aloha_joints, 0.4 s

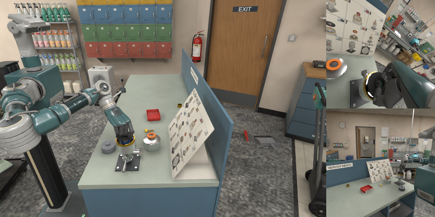R joints 89 59 -83 119 55 -100 95, 525 -236 164, 1 0 -100, 77 -64 1, 18, tips 17 23 107, 17 68 108, 6 44 65, -10 42 58, -21 41 53. Torso joints 687. Base. Camera 701 -906 648, -1 89 -46, 100 0 -1
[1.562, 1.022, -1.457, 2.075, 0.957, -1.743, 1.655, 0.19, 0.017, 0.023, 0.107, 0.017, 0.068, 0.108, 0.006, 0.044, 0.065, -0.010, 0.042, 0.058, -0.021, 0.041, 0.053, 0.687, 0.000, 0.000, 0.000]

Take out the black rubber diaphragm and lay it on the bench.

[1.652, 0.886, -1.454, 2.072, 1.046, -1.860, 1.747, 0.03, 0.017, 0.024, 0.105, 0.017, 0.063, 0.106, 0.006, 0.045, 0.065, -0.010, 0.042, 0.057, -0.021, 0.041, 0.053, 0.682, 0.000, 0.000, 0.000]
